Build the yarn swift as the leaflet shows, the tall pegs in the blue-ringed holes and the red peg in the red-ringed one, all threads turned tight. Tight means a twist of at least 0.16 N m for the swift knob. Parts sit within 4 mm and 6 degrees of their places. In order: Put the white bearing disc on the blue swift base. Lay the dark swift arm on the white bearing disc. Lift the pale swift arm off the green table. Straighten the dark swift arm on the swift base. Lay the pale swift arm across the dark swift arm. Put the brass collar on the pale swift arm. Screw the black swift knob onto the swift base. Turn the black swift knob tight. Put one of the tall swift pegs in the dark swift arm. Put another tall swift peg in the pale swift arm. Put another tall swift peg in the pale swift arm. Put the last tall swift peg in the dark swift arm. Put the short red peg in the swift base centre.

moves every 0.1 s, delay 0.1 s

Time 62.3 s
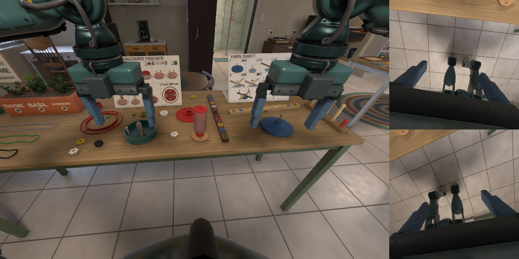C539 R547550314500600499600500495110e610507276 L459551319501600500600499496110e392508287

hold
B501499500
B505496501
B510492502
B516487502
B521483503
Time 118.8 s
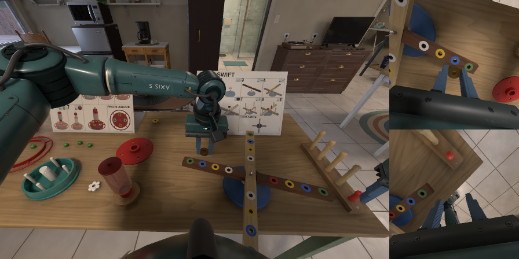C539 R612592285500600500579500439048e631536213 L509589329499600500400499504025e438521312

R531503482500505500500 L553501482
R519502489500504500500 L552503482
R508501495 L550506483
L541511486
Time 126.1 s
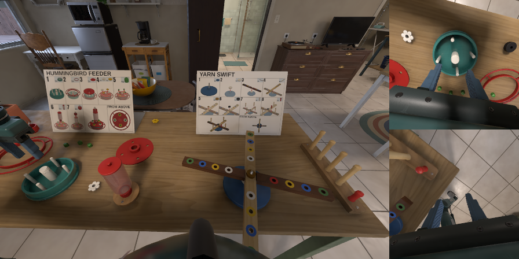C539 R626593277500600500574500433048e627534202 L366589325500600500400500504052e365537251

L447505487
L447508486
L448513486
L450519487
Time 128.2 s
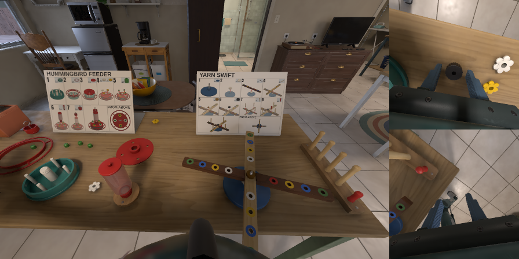C539 R626593277500600500574500433048e627535202 L323621309500600500400500504052e365542252

hold
L500500500500500500460
L500500500500500500460
L500500500500500500460
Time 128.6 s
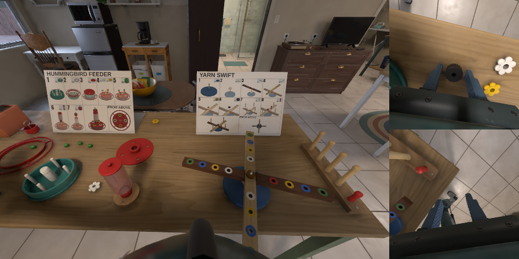C539 R626593277500600500574500433048e627535202 L323622309500600500400500504043e365542253

L500500500500500500461
hold
hold
L500498500
L500488500
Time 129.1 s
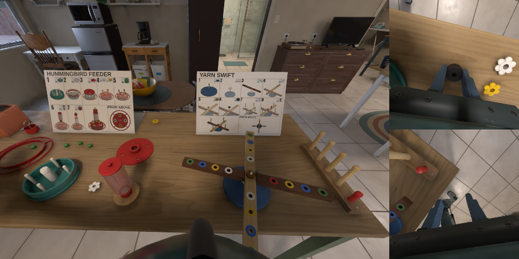C539 R626593277500600500574500433048e627535202 L323622309500600500400500504031e365542253

L501476501
L509464503500499500500
L518457507500497500500
L528459511499495500500
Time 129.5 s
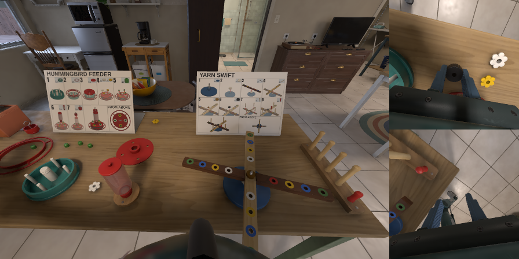C539 R626593277500600500574500433048e627535202 L324613310500600500400500503031e365540249

L537467515499493500500
L544476518499492500500
L547482518500492499500
L549487519500492499500
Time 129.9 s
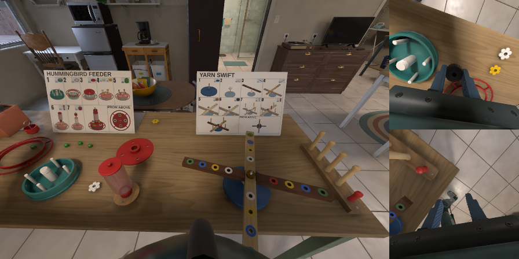C539 R626593277500600500574500433048e627535202 L339598316500600500400500493031e364540245

L550491519500491500500
L551494520499491500500
L551495520499491499500
L551497519500491499500
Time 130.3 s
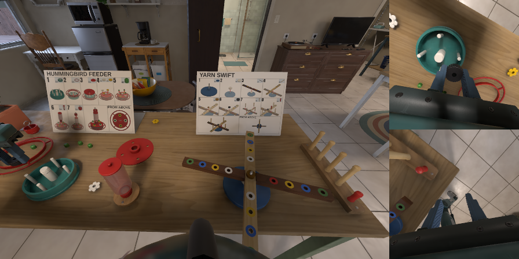C539 R626593277500600500574500433048e627535202 L360594324499600500402499481031e365539250

L551497519500490500500e506493521
L552498517500490500500e507492523
L552497516500491499500e508492525
L552498513500491499500e509495525
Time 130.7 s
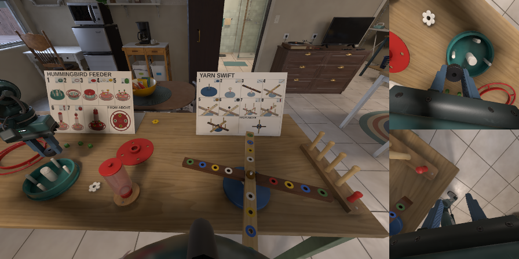C539 R626594277500600500574500433048e627535202 L382593333500600500405500467031e367536259

L553498511500490500500e511492526
L553498509500490500500e512493526
L553497508500491500500
L554498506500491500500
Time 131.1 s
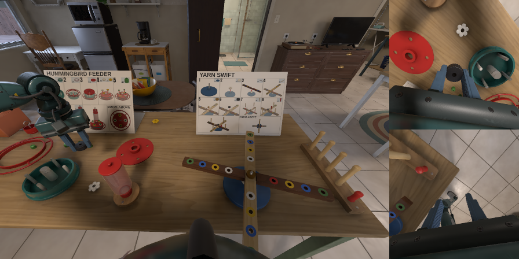C539 R626593277500600500574500433048e627535202 L404591338500600500411500455031e372533270

R500500500 L554498504500490500500
L554498502500490500500
L554498500500490499500
L554498498500491499500e524491527
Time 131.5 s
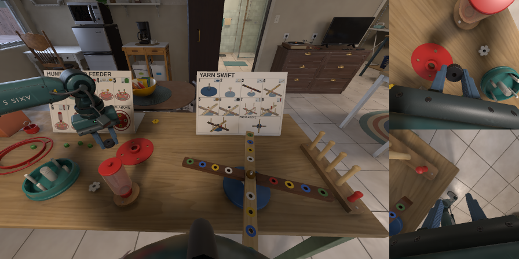C539 R626593277500600500574500433048e627535202 L428590340500600500418500443031e379531283

L553497496500491500500
L553497494500490500500
L553498493500490500500
L553498492500491500500
